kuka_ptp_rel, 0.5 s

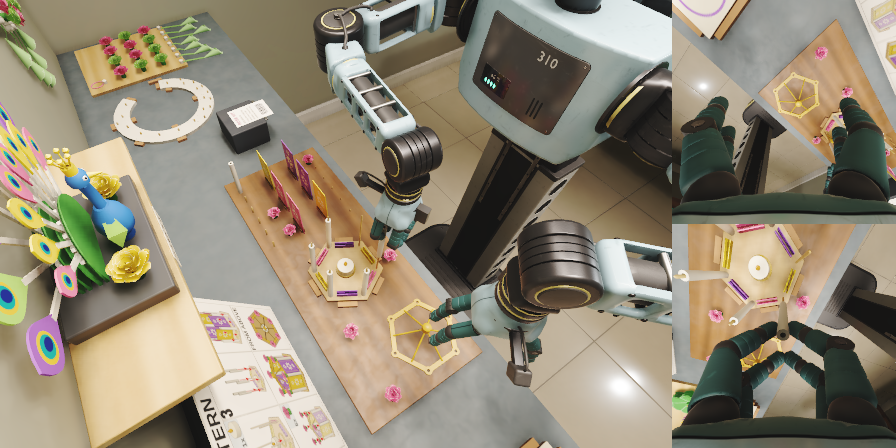R joints 86 7 -89 90 -94 90 61, 413 56 180, -1 0 -100, -93 -37 1, 6, tips 18 -12 131, 19 10 131, -19 6 128, -19 -6 128. L joints 100 68 -93 111 -84 94 1, 442 294 249, 0 0 -100, 74 -67 1, 112, tips 19 66 131, 19 -66 131, -19 -66 131, -19 66 131. Torso joints 735. Base. Camera 709 322 789, -30 -47 -83, -85 53 0

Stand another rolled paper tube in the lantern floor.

R: PTP_REL {A1 -3.83, A2 -0.60, A3 -3.62, A4 -2.04, A5 -3.66, A6 -4.28, A7 -0.75}
R: GRIP(0.0)
